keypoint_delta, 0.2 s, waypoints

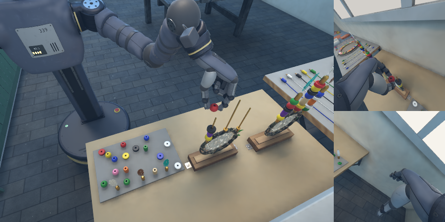R -514 327 170, 0 100 0, 41 0 -91, 96, tips 15 -12 123, 21 106 124, 4 106 125, -13 107 122, -28 104 102. L 129 336 297, -5 94 -34, -99 0 15, 9, tips 15 -30 124, 15 -63 125, 7 -45 63, -10 -43 56, -22 -42 51. Base. Camera 1362, 1 77 64, 100 -2 0

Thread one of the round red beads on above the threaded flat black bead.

Rt500500500 L505503483505500501488501503t501491498i501508498m500500500r500501500l500500500 B500500500
